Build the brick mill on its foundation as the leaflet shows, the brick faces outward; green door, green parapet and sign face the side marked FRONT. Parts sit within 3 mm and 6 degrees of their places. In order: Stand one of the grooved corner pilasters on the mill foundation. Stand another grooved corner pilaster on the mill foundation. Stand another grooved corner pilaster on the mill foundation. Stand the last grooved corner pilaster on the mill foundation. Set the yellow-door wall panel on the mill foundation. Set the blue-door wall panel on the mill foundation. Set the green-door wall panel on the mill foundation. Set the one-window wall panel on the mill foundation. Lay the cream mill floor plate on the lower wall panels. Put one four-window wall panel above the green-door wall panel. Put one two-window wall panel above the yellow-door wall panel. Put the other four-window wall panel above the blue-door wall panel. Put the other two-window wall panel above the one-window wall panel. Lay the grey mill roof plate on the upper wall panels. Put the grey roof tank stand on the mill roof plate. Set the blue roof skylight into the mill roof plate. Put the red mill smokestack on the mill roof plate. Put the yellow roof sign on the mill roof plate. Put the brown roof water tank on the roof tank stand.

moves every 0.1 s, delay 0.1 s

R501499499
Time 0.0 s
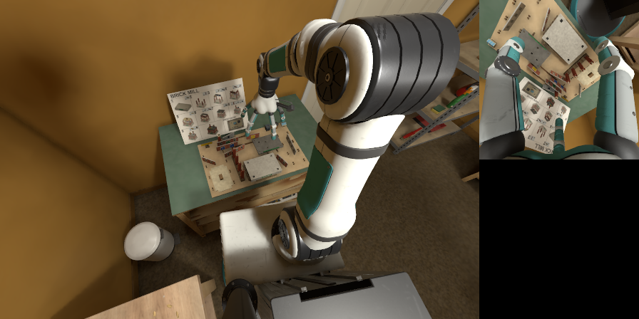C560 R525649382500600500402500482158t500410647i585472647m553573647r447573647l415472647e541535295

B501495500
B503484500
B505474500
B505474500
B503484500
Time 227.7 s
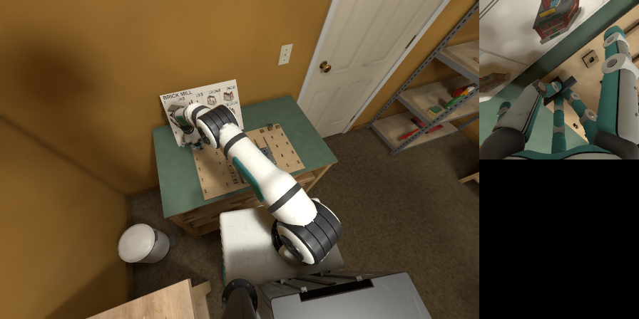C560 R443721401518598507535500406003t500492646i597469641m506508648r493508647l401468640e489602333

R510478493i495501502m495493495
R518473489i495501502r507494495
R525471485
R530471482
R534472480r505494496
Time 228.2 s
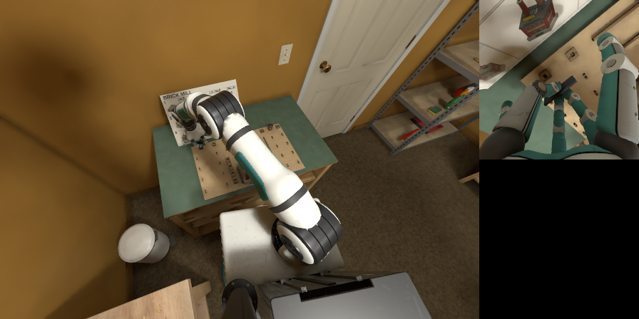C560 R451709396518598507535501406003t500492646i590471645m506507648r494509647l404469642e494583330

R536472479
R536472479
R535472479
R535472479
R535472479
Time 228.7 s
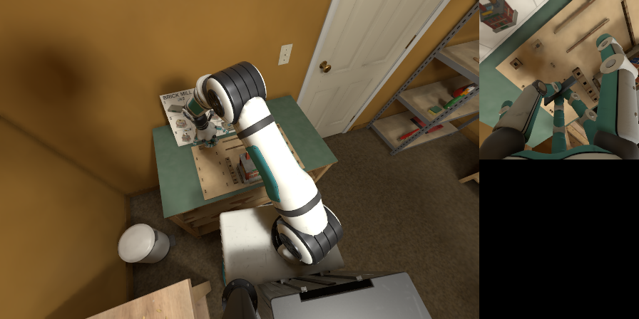C560 R470695386518598507536501407003t500492646i589471645m506507648r493509647l404469642e506561322

R536473479
R536473480r506494495
R535472479
R535472479
R536474479m494494496r505494496
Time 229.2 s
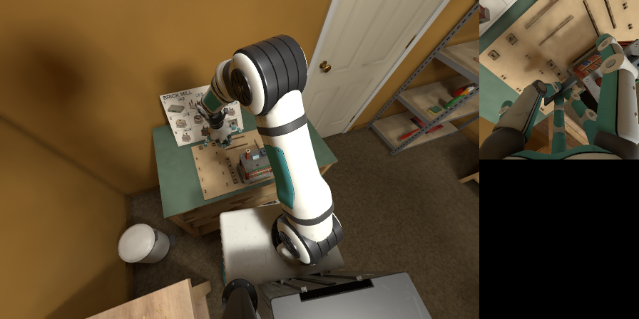C560 R488681376518598507535501407003t500492646i589471645m506507648r493509647l404469642e519545310

R537477479
R538482478
R539490477
R538498477
R537508478
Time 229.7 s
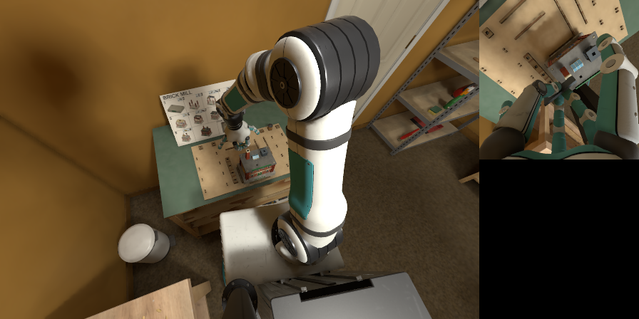C560 R508672365518598507535501406003t500492646i589471645m506508648r493509647l404469642e531537298

R534517481r506493495
R527525484
R520530488
R513529492
R507524496
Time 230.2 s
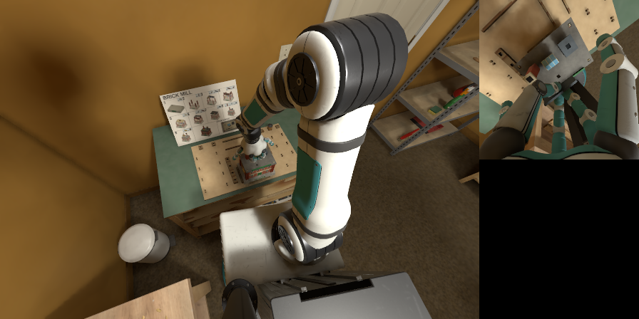C560 R522684357518598507535500406003t500492646i589471645m506508648r493509647l404469642e532538302

R504516498r507494495
R502509499
R501503499r505494496
hold
hold
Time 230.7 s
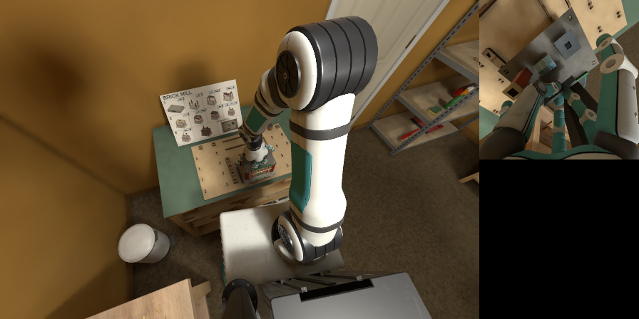C560 R523690357518598507535500406003t500492646i589471645m506508648r493509647l404469642e531540306

R501500499500501500500
R501501499498503500500
R501502500497503500500r506493495
R501503501498503500500
R501505500499502500500
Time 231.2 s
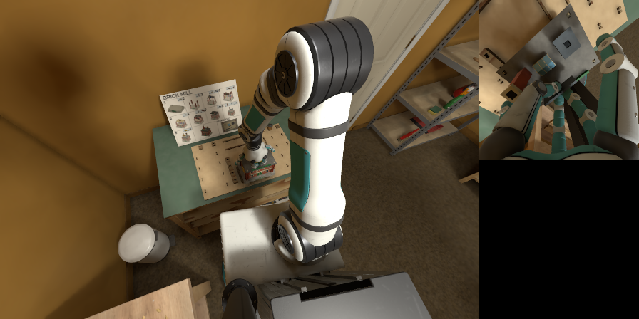C560 R523691357519598504532497405003t500492646i589471645m506508648r493509647l404469642e530541308

R501505499
R501504499
R501503499t500507496r505494496
R501502499
hold
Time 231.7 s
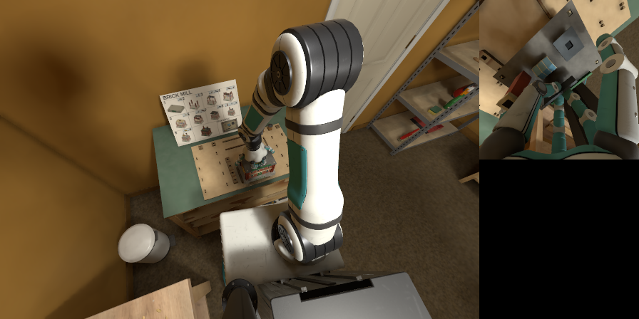C560 R523694357519598503531497405003t500492646i589471645m506508648r493509647l404469642e529543310

hold
R501500499t500503498m497497498r503496498
R501499499t500499500m500499500r500499500
Rm500501500r500501500
Rm500501500r499501500
Rt500500499m500501499
Rt500499499i502500499m501501499r499501499l499500499
Rt500494500i503499499m503504499r498504499l498499499
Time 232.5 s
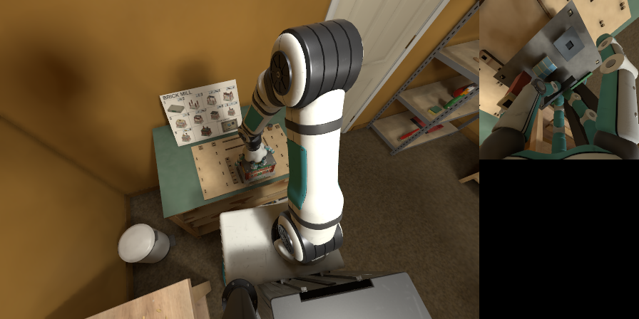C560 R523694357519598503531497405007t500490646i589471645m507509648r492510647l404469642e529543310

Rt500490500i513496493m505507499r496506499l491497493
R501496499t500489501i516495490m506509499r494508500l490497493
R501491499t500489501i515495490m506509500r493509501l494498495
R501483499t500489500i511496492m506509500r493510500l495498496
R502476499t500492500i507498494m505507500r495507500l492498493
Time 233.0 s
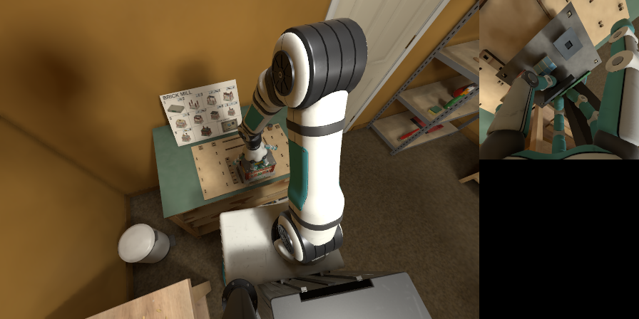C560 R523690357519598503531497405034t500475646i609465633m514520647r484521647l395466636e531541307

R503472502500502500500i504499496r498504500l493498494
R504472506500504500500
R507480516501509501500i504499496
R510490526502514502500i504499496l499500499
R514501538503519503500
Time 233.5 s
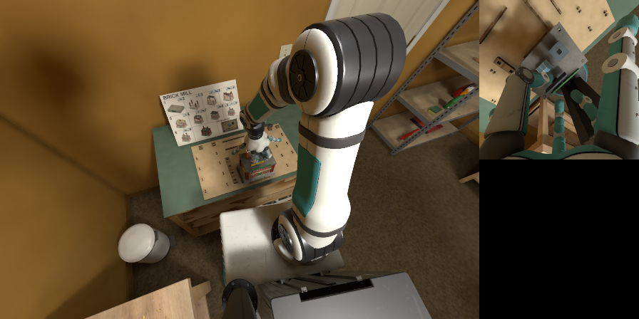C560 R525679364517598502519499402044t500470646i609465633m517524646r482524646l388464630e535538303

R516508545504523503500
R518512548504526504500l498499498
R518514549504526504500
R518516548503525503500l498499498
R517518547503525503500
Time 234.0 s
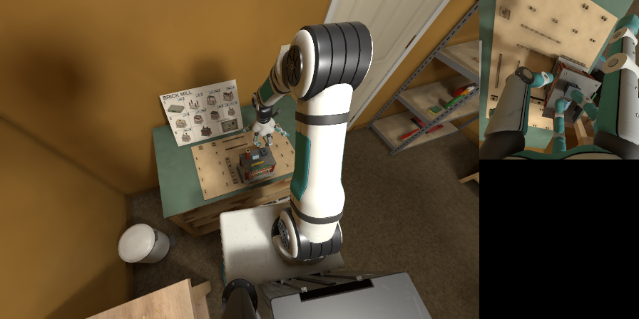C560 R533686389512599501473504404044t500470646i609465633m517524646r482524646l387463629e537548321

R516520546503525503500
R516521546503524503500
R517522546503524503500
R517523546503524503500
R516523545502524503500
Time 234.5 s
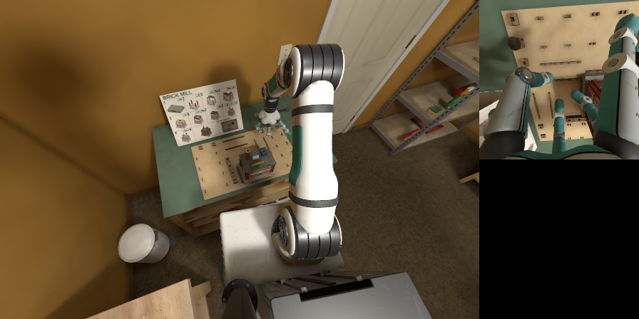C560 R540698415506600500433504426044t500470646i609465633m517524646r482524646l387463629e541566339

R516522545502524503500
R515523543502523503500
R514523540501522503500
R511521532501518502500
R509518523501513501500
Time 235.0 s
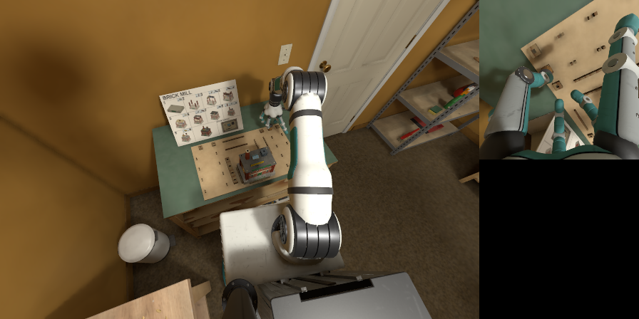C560 R547710436501600499409500458044t500470646i609465633m517524646r482524646l387463629e546591352

R505513513501507501500
R502508505
hold
R500500499501500500500
hold
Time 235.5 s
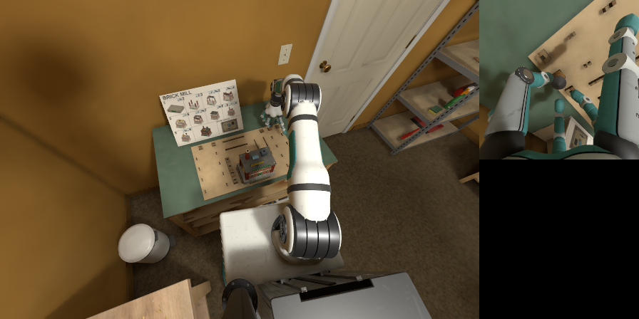C560 R548714440500600500407500464044t500470646i609465633m517524646r482524646l387463629e547597354

hold
R501504499
R501508499
R500514499
R500516499
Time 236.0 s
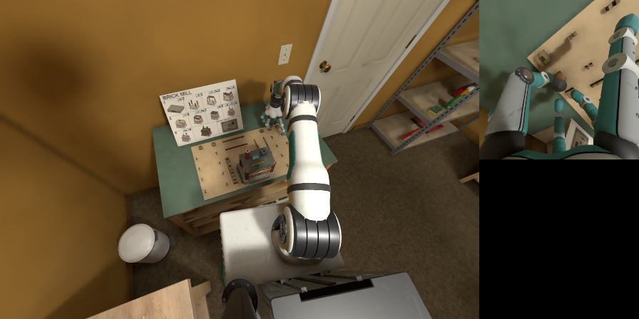C560 R548718441500600500407500464044t500470646i609465633m517524646r482524646l387463629e547600355

R500515498
R500510499
hold
hold
hold
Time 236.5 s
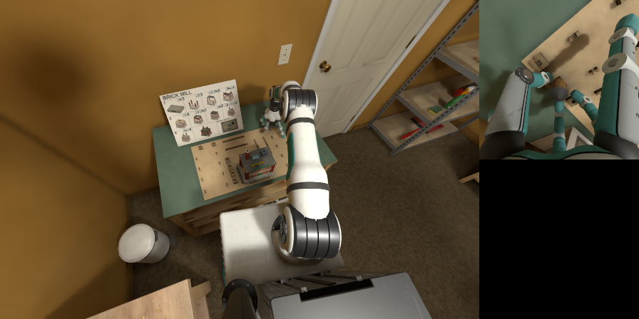C560 R548723440500600500407500464044t500470646i609465633m517524646r482524646l387463629e547604355

R501499499
Rt500501500m499499500r501499500
Rt500504500m497496500r503496500
Rt500504500
Rt500504500m497496500r503496500
Rt500504500m497496500r503496500
Rt500504500m497496500r503496500
